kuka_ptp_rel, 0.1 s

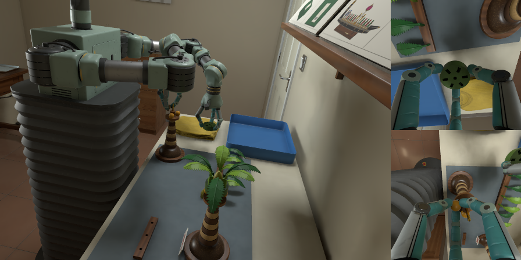R joints 91 -9 -83 107 -128 119 -76, 310 133 237, 1 0 -100, 88 -48 1, 17, tips 0 -16 146, 14 8 146, -15 8 146. L joints 87 45 -97 107 -125 99 -125, 482 225 140, 1 0 -100, -93 -38 -1, 54, tips 0 34 146, 31 -18 146, -30 -17 146. Torso joints 430. Base. Camera 570 -909 648, -12 89 -43, 98 18 10

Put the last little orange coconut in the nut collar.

R: PTP_REL {A1 -0.01, A2 0.08, A3 -0.01, A4 0.08, A5 0.00, A6 -0.01, A7 0.01}
R: GRIP(2.1)
L: GRIP(38.7)
